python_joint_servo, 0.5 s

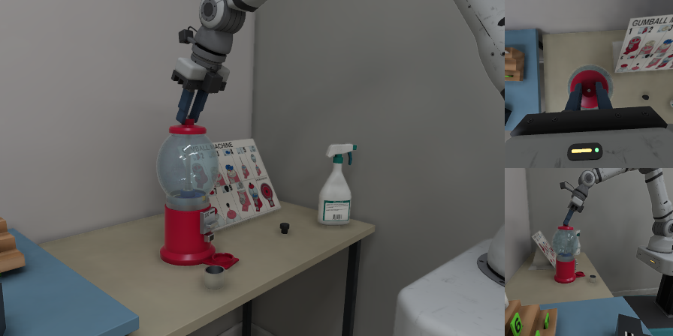R joints -11 27 91 0 36 1, 702 120 315, 42 8 -90, 17 -99 0, 25. Torso joints 377. Camera -30 579 372, 73 -65 -19, -66 -75 3
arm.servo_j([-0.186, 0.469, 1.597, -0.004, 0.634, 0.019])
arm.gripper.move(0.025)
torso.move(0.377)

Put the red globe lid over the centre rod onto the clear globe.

arm.servo_j([-0.187, 0.468, 1.598, -0.009, 0.632, 0.023])
arm.gripper.move(0.041)
